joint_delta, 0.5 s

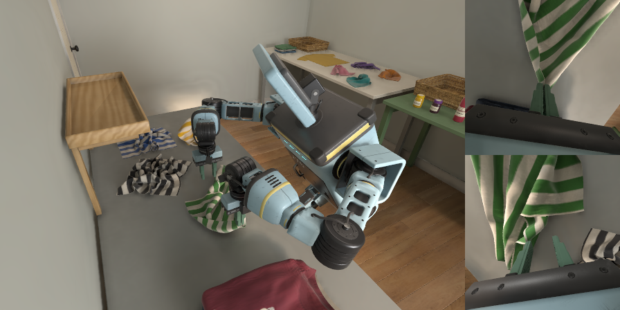R joints 122 37 -80 110 93 -99 -17, 481 -152 897, 0 -1 -100, 100 -1 0, 39. L joints 129 38 -84 110 98 -97 -13, 476 150 920, 0 0 -100, -100 -7 0, 2. Torso joints 320. Base. Camera 748 726 1611, -33 -76 -56, -92 39 0

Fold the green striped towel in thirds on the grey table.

R505541498528509502489500 L501469503504503501534498 B508521499
